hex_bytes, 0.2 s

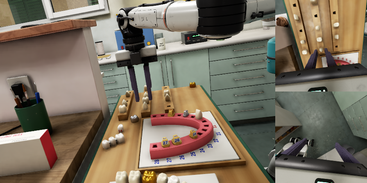R 609 61 1293, 0 100 0, 73 0 69, 128. L -19 238 664, 0 100 0, 100 0 -7, 32. Base. Camera 322, -5 31 95, 99 16 0

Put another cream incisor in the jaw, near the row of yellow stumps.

8008008008008008000007F480188E800800800BF1800800800
